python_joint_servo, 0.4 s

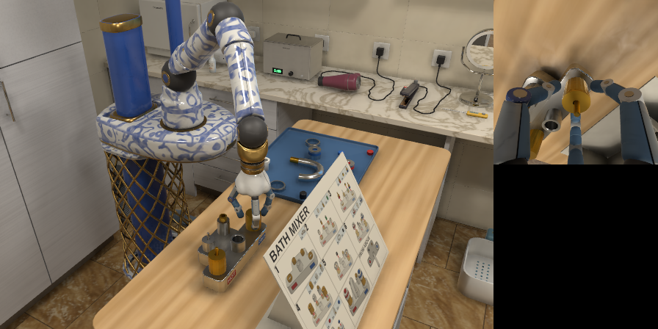R joints 17 45 -22 93 22 47 -56, 486 -272 77, -1 1 -100, 99 13 0, 52, tips 0 -34 147, 29 17 146, -30 17 147. Torso joints 591. Base. Camera 959 -1096 810, -44 74 -52, 86 50 -2
arm.servo_j([0.296, 0.783, -0.389, 1.619, 0.378, 0.824, -0.975])
arm.gripper.move(0.052)
arm.move_thumb(0.000, -0.034, 0.147)
arm.move_index(0.029, 0.017, 0.146)
arm.move_middle(-0.030, 0.017, 0.147)
torso.move(0.591)
base.move(0.000, 0.000, 0.000)

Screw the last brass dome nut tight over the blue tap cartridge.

arm.servo_j([0.288, 0.787, -0.402, 1.618, 0.391, 0.827, -0.927])
arm.gripper.move(0.023)
arm.move_thumb(0.000, -0.023, 0.145)
arm.move_index(0.018, 0.010, 0.144)
arm.move_middle(-0.017, 0.009, 0.144)
